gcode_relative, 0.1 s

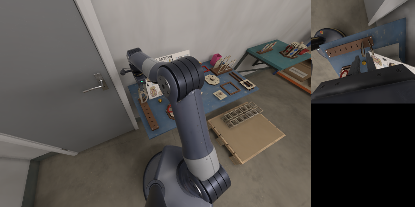R 419 437 196, -1 -1 -100, 71 71 -1, 21. Base. Camera 7 180 716, 52 19 -83, 35 -94 0

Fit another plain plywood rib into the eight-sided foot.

G91 G1 X-0.5 Y-0.2 Z-3.0
